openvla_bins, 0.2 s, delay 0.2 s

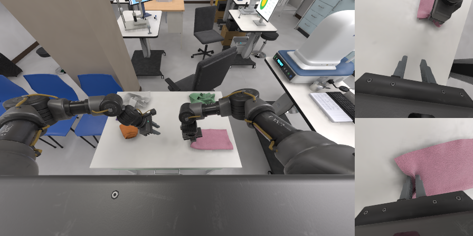R 107 136 773, 22 45 86, 97 -21 -14, 10. L -116 70 693, 51 39 77, 16 83 -53, 34. Base. Camera 1543, 0 -53 -85

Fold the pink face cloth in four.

131 123 120 127 121 132 11 128 128 128 128 128 128 79 128 128 128
